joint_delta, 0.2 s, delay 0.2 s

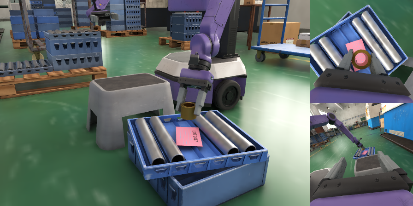R joints 103 45 40 89 54 -71 70, 518 -100 469, 0 100 -7, 100 -1 -8, 94. L joints 107 53 6 82 -145 -14 -56, 499 567 213, 44 25 -86, 49 -87 0, 50. Torso joints 249. Camera 928 1144 496, -45 -83 -34, -88 48 -1

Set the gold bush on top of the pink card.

R500500500500500499500500 L473505517480495506503490
